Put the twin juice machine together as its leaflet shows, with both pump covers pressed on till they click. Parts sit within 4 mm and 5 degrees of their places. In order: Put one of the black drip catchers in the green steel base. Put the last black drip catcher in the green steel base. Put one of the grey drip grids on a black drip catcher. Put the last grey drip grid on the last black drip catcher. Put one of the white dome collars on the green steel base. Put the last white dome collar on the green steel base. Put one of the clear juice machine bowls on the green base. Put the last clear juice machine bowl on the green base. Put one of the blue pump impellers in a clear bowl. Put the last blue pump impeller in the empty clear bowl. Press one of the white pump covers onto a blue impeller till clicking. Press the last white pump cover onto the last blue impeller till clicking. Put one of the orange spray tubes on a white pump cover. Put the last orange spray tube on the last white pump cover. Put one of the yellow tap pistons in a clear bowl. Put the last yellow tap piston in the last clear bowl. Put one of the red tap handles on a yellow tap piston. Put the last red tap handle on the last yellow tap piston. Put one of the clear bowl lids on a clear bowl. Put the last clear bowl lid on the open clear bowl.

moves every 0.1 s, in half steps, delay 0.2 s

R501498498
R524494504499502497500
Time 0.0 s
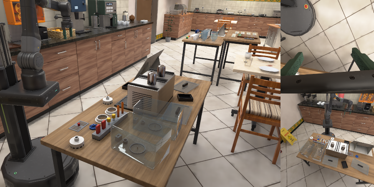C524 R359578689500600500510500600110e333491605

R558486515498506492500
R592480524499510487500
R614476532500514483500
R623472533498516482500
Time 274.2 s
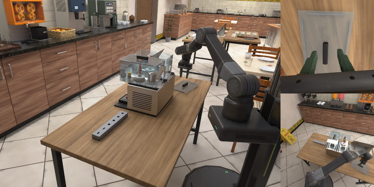C524 R605656679500600499417500556044e612553598

R514526512502508501500
R504506501
hold
R501498498
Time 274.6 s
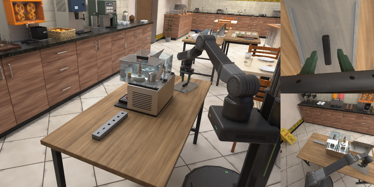C524 R609664683499600500421500562044e614560601

R500502500
R502516501
R504530501
R504536501
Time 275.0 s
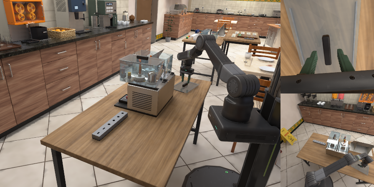C524 R609665683499600500421500562044e614561602

R501530498
R501516498
hold
R501500498
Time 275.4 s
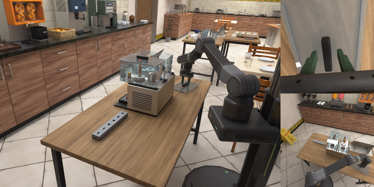C524 R610672683499600500421500562044e614566603

R499498497500500500460
R499498497500500500460
R499498497500500500460
hold
R500498500500500500461
hold
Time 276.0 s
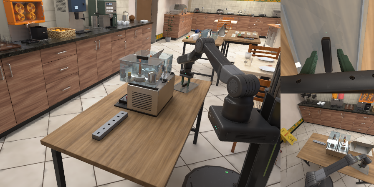C524 R610672683499600500421500562028e614566603

R501498498
hold
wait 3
R499466497
R499432497
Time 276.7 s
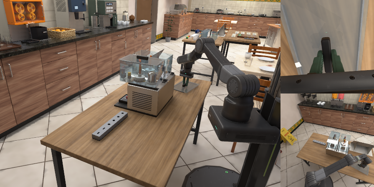C524 R610672683500600500421500562018e614566603

R500410500
R501408498
R501406498
R501408498
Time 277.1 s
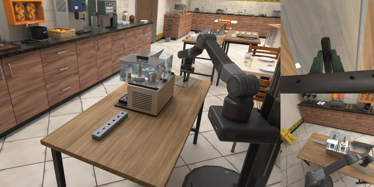C524 R610656683499600500421500562017e615556600

R501408498
R500408500
R498410496500498500500
R495412494500496500500
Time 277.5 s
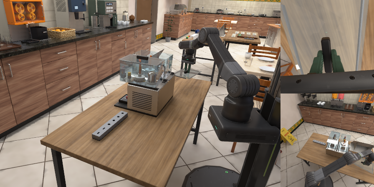C524 R610638683499600500421500562017e616548597

R490410490500492500500
R483410486500490500500
R473406479500484500500
R463402472500476500500
